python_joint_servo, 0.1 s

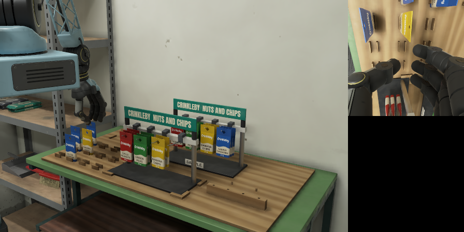R joints -62 54 -13 113 26 6 13, 475 469 193, 20 5 -98, 94 28 20, 18, tips 0 -22 176, 30 20 178, 0 20 178, -30 20 178. Torso joints 873. Camera -186 -925 614, 60 75 -26, 78 -62 0
arm.servo_j([-1.083, 0.939, -0.220, 1.967, 0.450, 0.100, 0.234])
arm.gripper.move(0.018)
arm.move_thumb(0.000, -0.022, 0.176)
arm.move_index(0.030, 0.020, 0.178)
arm.move_middle(0.000, 0.020, 0.178)
arm.move_ring(-0.030, 0.020, 0.178)
torso.move(0.873)

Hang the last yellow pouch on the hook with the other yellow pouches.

arm.servo_j([-1.120, 0.992, -0.235, 1.878, 0.460, 0.151, 0.258])
arm.move_ring(-0.030, 0.019, 0.178)
